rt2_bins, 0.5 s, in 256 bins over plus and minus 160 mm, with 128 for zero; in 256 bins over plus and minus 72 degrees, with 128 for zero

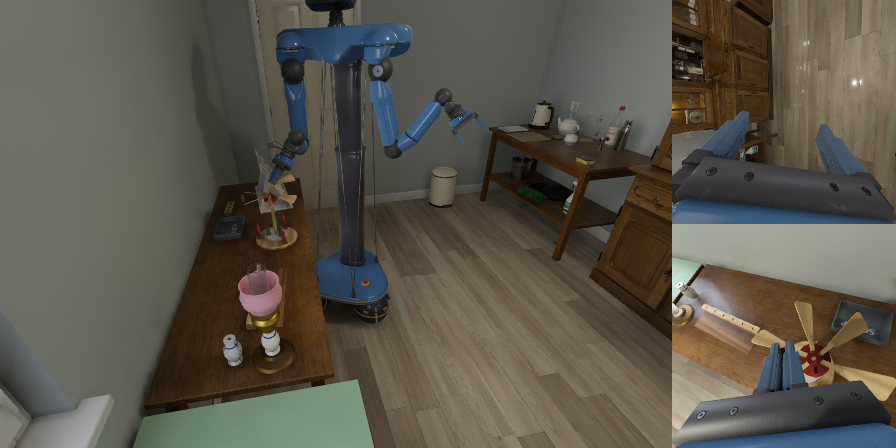R 462 -183 1094, 58 -35 -74, -52 -85 0, 7. L 67 647 1229, -2 68 -73, 17 -72 -67, 94. Base. Camera 1670 575 1668, -81 -31 -50, -33 94 -5

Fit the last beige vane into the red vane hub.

0 114 125 111 128 129 127 255 128 128 128 128 128 128 0 128 128 128
